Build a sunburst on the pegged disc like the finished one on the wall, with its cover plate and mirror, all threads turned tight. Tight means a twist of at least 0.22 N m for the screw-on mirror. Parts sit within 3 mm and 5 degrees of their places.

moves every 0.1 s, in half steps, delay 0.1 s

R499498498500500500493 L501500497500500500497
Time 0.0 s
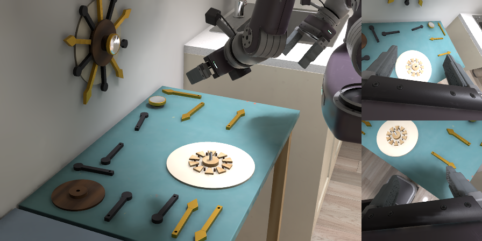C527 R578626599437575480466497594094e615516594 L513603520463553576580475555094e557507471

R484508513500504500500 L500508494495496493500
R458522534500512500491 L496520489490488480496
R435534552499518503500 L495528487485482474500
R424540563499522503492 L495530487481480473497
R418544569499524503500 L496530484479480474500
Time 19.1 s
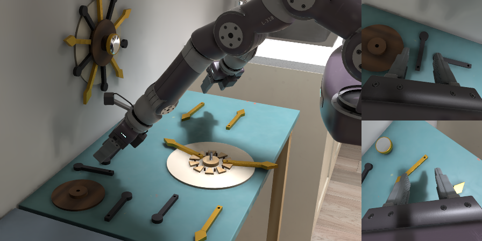C527 R525659624471576558589500545052e574555575 L449667537434573518526500597050e529575501

hold
L502498499
L498502501500500500486
L484520504500504500500
L473538507500506500492
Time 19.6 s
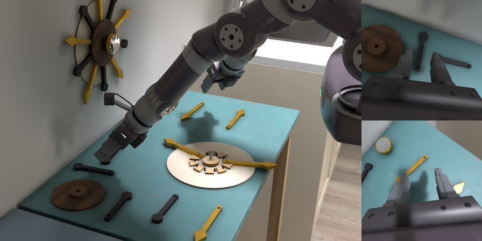C527 R525659624471576558589500545052e574555575 L448668537434573518526500596036e529576501

L473550507500506500500
L480548504500506500500
L492532501
L498514501
hold
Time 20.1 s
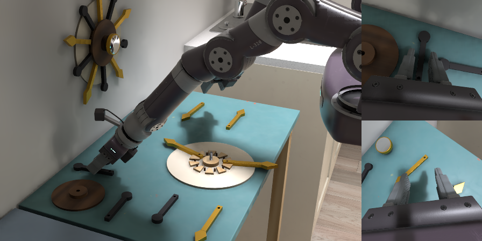C527 R525659624471576558589500545052e574555575 L443679539435573521531500595030e524588502

hold
hold
L501498497500500500470
hold
hold
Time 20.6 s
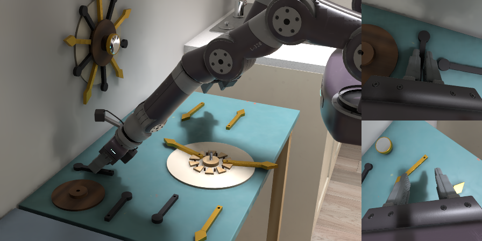C527 R525659624471576558589500545052e574555575 L443679539435573521531500595011e524588502

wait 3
L502478499
L506458500
L525436503500496500500
L551430508500492500500
L582448517500490500500
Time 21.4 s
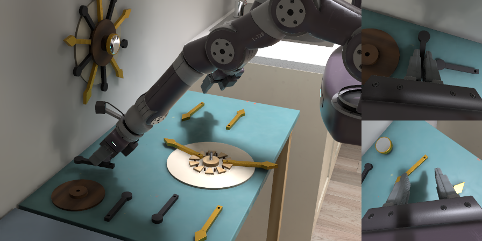C527 R525659624471576558589500545052e574555575 L444672539435573520530500595011e525581502

L603480521500490500500
L613498524500490500500
L613500524499490498500
L612500522499490498500
L615502523500490500500
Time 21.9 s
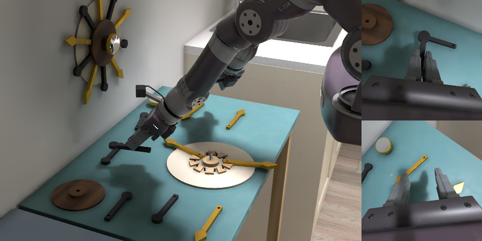C527 R525659624471576558590500545052e574555575 L469665545433573515521500598011e541569507

L615506523500490500500
L608512522500490500500
L577534515499492498500
L544554508
L519542503500498500500
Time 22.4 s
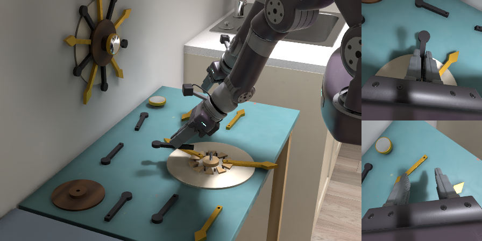C527 R526659624471576558590500545052e574555575 L496668550432573509513500599011e555568514

hold
hold
hold
hold
hold
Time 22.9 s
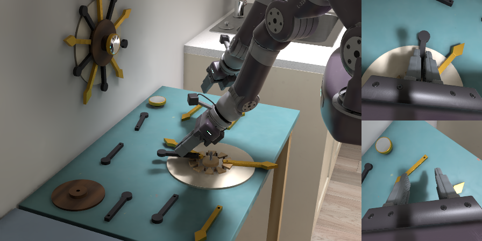C527 R525659624471576558589500545052e574555575 L498674551432573508512500599011e556573515

L501504497
L501508497
L501510497500502500500
L501508497
L503512497
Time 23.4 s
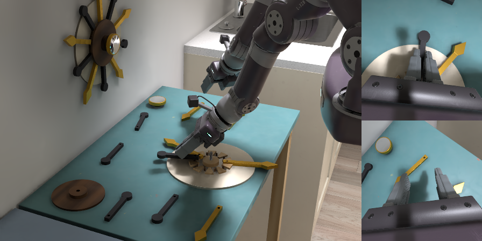C527 R525659624471576558589500545052e574555575 L498676551432573508512500599011e556574515

L501514497
hold
hold
L501502497502500499515
hold
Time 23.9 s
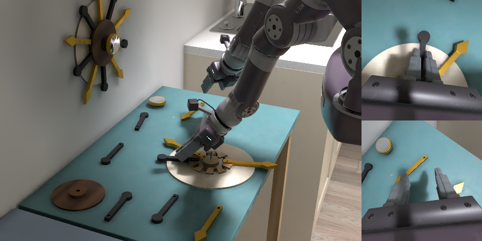C527 R526659624471576558589500545052e574555575 L498678551432573508513500599011e556576516

hold
hold
hold
L503488497
L501476497
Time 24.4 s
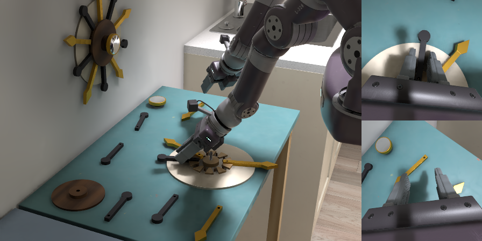C527 R525659624471576558589500545052e574555575 L498678551432573509513500599026e556576515

L501456497
L501442497
L501440497
L501450497
L501470497
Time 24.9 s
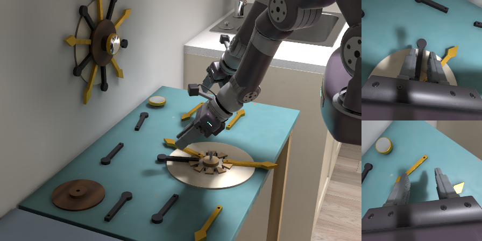C527 R525659624471576558589500545052e574555575 L498666551432573509513499599026e557566514

hold
hold
hold
B500499501
B501493507
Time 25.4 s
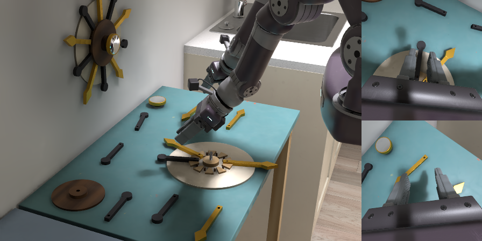C527 R525659624471576558589500545052e574555575 L498664551432573509513500599026e557563513

B504480519
L501498502 B508465533
B511453545
B512445553
B514440558
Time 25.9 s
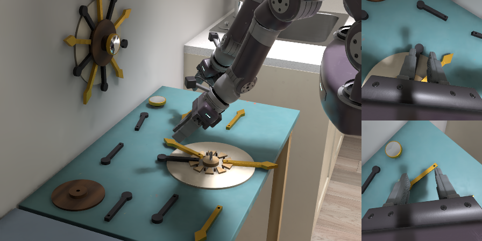C527 R515659629465576554584500554052e570556584 L495663554432573502502499600026e558563522

B514440559
B514444555
L500498494500500500500 B512450550
B509461538
L502498495 B505474526
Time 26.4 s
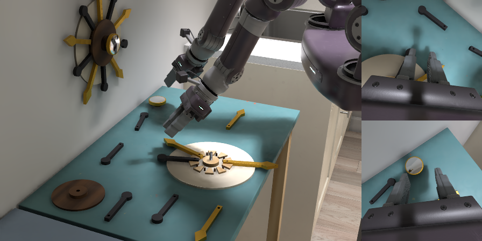C527 R494660638455577546572500569052e556555604 L489664560433573488482500598026e557563540

B502488512
hold
hold
hold
hold
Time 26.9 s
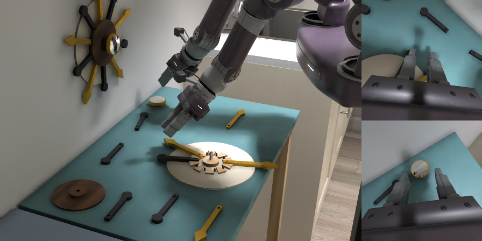C527 R491659637454576545570500572052e553555608 L489663560433573486479500598026e557563544

hold
hold
hold
hold
hold
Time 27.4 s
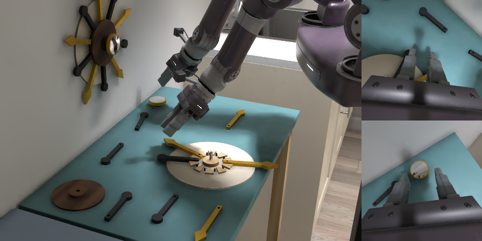C527 R491659638454576545570500572052e553555608 L488664561433573486479500598026e557563545

hold
L516500464500486500505
L533502427500472500512
L543504403501464497500
L546504393501462497506
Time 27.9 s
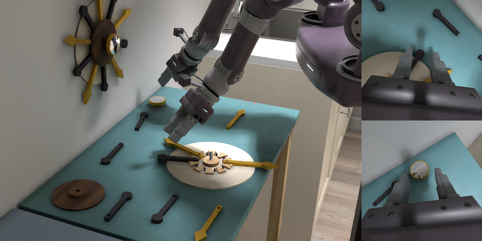C527 R490659638454576545570500572052e553555608 L492664551436573478467500595038e557562543

L547506391501460497500
L547506391499458498506
L548504393499458498500
L550504394499460498500
L550504394501460497500
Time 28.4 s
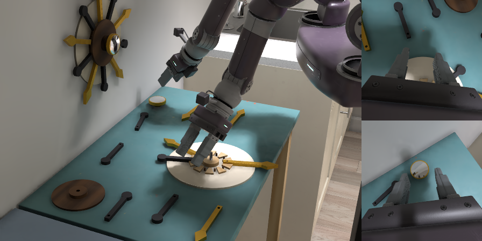C527 R490659638454576545570500572052e553555608 L504666524449575458437500578050e558559535

L550506394502458499500
L550506394502458499500
L549504396499460498500
L545504407499464498500
L538502422500468500500
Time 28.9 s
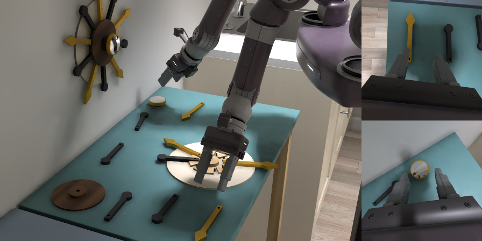C527 R491659638454576545570500572052e553555608 L516668497467577445414500551050e557558524

L526500453500480500500
L510498483
hold
hold
hold
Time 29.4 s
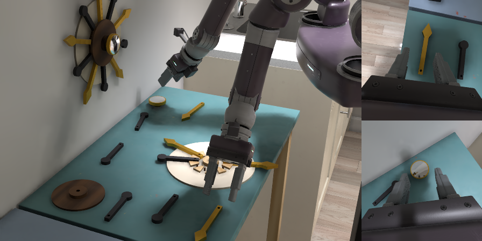C527 R491659638454576545570500572052e553555608 L520668489474577441409500541050e555557519

hold
L493520492500502500485e474516500
Re498500501 L483542485500504500480e459536495
L483554485
L488548492
L497530497e475528501
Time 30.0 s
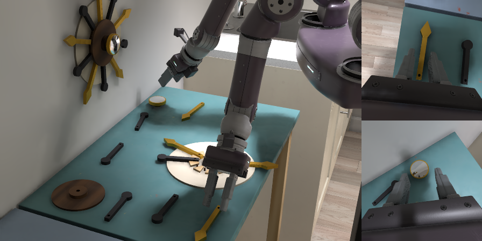C527 R491659638454576545570500572052e553555608 L517675487473577442409501542030e550564518

L502514499
hold
L500500500
L500498500500502500500
L500498500500502500470
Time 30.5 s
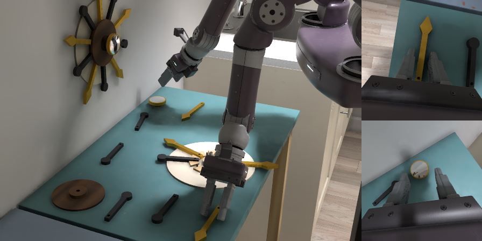C527 R491659638454576545570500572052e552555608 L516680487473577442409500542030e546568519

L502498499
hold
hold
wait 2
L502482499
L501464502
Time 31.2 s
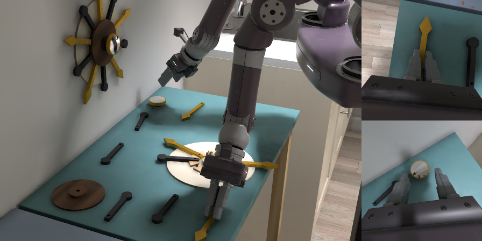C527 R491659638454576545570500572052e552555608 L516680487473577442410500543011e546568518

L498442516500508500500
L493432535500518500500
L483448565500528500500
L476476591500532500500
L474494603500534500500
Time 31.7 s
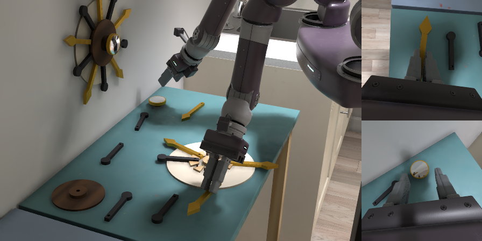C527 R491659638454576545570500572052e552555608 L514667497464577447417500556011e551555522

L472498608500536500500
L474500607500536500500
L476502608502538499500
L476504608502536499500
L476510602502534499500
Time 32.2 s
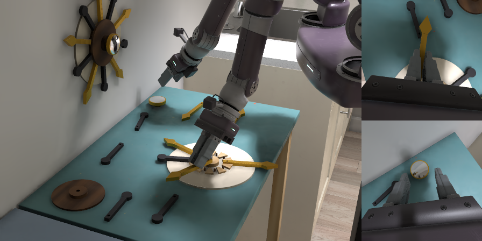C527 R491659638454576545570500572052e552555608 L507666524450577460438501579011e554556536

L482528574503526501500
L490544545503516501500
L497534520
L500512506
L502500499500502500500
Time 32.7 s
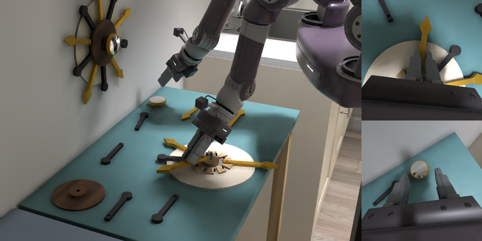C527 R490659638454576545570500572052e552555608 L504673538444577469451500587011e554563544

hold
hold
L488502498
L479504496
L483504496
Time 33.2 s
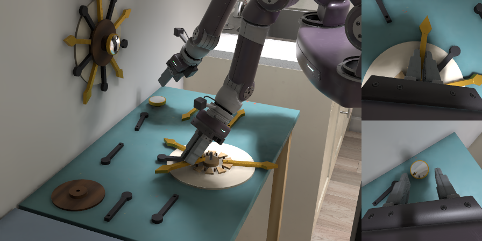C527 R491659638454576545570500572052e552555608 L502674538444577469452500588011e553564543

L495504498
hold
L504504499
L502506499
L502510499
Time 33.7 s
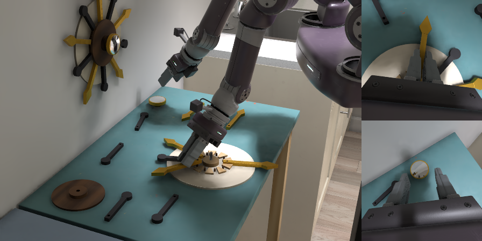C527 R491659638454576545570500572052e552555608 L501675538444577469452500588011e552565543

L501512497
L501512497
L502508499
hold
hold
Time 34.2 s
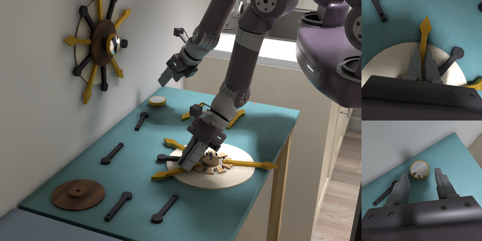C527 R491659638454576545570500572052e552555608 L500678538444577469452500588011e552568543

hold
L502500499500500500515
hold
hold
hold
L501488497
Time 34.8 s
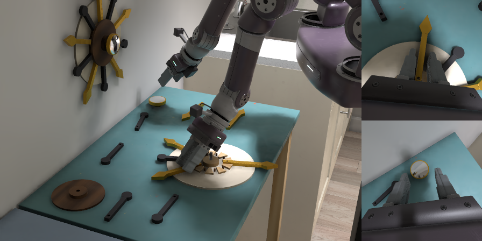C527 R490659638454576545570500572052e552555608 L500678538444577469452500588026e552569543

L503472497
L496456489503492497506
L482442477506480493500
L465448460507470491507
L452472444508466488500
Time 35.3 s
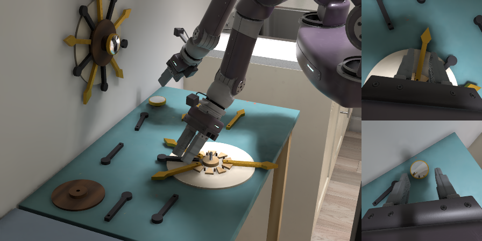C527 R491659638454576545570500572052e552555608 L498669535449579466444499583039e551560541

L442494435510466487506
L439500434511466489500
L439500434511466489505
L439500434512466491500
L440500436512466493500
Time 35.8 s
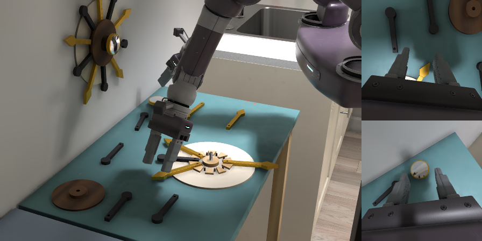C527 R490659638454576545570500572052e553555608 L482668519470587461422500562050e535557531

L440500436512466493500
L441500439510468494500
L447500448511472496500
L464498463508480499500
L484498483
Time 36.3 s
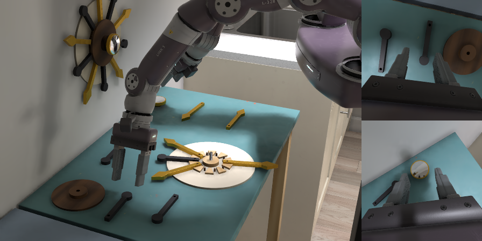C527 R490659638454576545570500572052e553555608 L467668503486593465407500538050e524564519

hold
L504498500500500500500
hold
L502498499
hold
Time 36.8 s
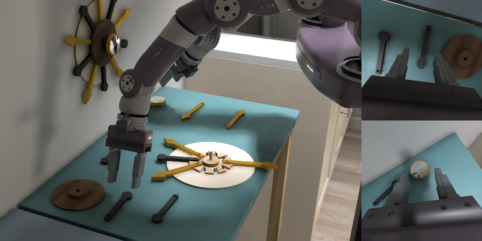C527 R491659638454576545570500572052e553555608 L466668502487593465407500536050e523566517

hold
hold
L503498501
hold
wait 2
L491518484500502500486
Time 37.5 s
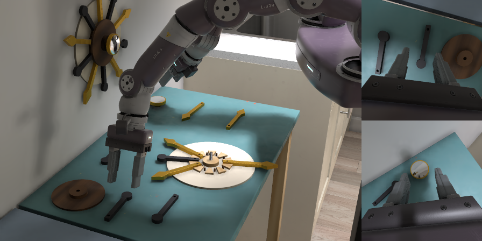C527 R490659638454576545570500572052e553555608 L466668502487593465407500536050e523566518

L482540471500504500480
L481554469
L485552478
L493536488
L499516496
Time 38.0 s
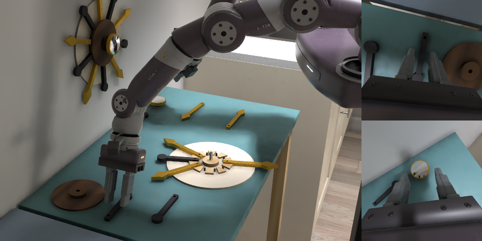C527 R490659638454576545570500572052e553555608 L462679497487593466407500537030e521577514

hold
hold
hold
L502498499500500500470
hold
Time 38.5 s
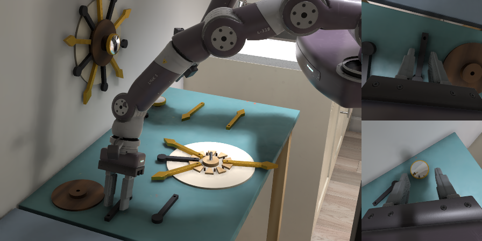C527 R491659638454576545570500572052e553555608 L461680497486593466407500537025e521580514

hold
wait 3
L502480499
L504462500500502500500
L518440512500506500500
L536432526500512500500
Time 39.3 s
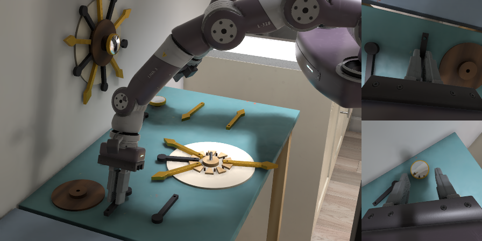C527 R490659638454576545570500572052e553555608 L462675497486593466408500538011e521576514

L557448546500516500500
L576476560499520498500
L584494565499520498500
L587500567499520498500
L587500567502520499500
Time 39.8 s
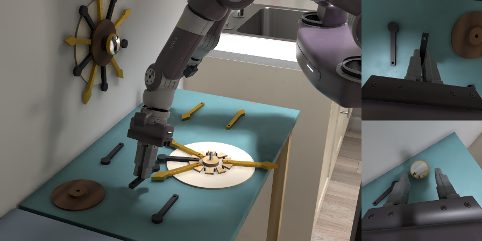C527 R491659638454576545570500572052e553555608 L478667510480592468415500552011e527557521

L588500568502522499500
L585500567501522497500
L588500568499520498500
L587500567499520498500
L585500567502520499500
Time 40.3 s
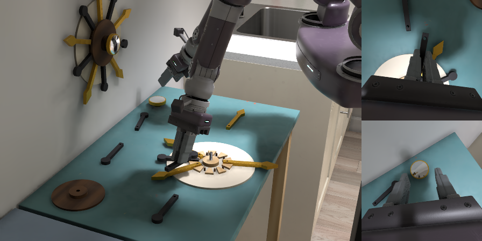C527 R491659638454576545570500572052e552555608 L500667528474592472426500567011e540550532

L585502567502522499500
L585502567502522499500
L588500568499522498500
L586500569499520498500
L585506567502520499500
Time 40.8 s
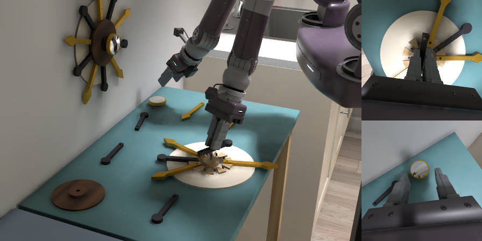C527 R491659638454576545570500572052e552555608 L521667546469592477440500580011e555548544

L579514563502520499500
L558534544502516499500
L533548523501510497500
L514536509
hold
